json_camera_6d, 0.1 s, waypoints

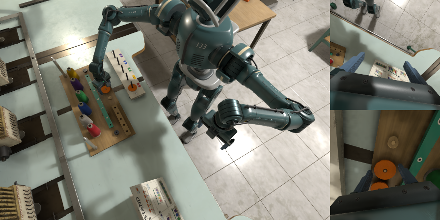R -396 -141 1228, -3 45 89, -54 74 -40, 71. L 182 100 722, -3 45 89, 68 66 -32, 110. Base. Camera 1068, 3 -46 -89
{"right": {"position": [-0.396, -0.141, 1.228], "rotation": [0.844, 0.490, -0.218, -0.535, 0.744, -0.400], "gripper": 0.071}, "left": {"position": [0.182, 0.100, 0.722], "rotation": [0.736, -0.594, 0.327, 0.677, 0.664, -0.318], "gripper": 0.110}, "base": [0.000, 0.000, 0.000]}

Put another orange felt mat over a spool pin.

{"right": {"position": [-0.396, -0.142, 1.227], "rotation": [0.844, 0.485, -0.229, -0.536, 0.746, -0.395], "gripper": 0.068}, "left": {"position": [0.182, 0.100, 0.722], "rotation": [0.736, -0.594, 0.327, 0.677, 0.664, -0.318], "gripper": 0.110}, "base": [0.000, 0.001, 0.000]}
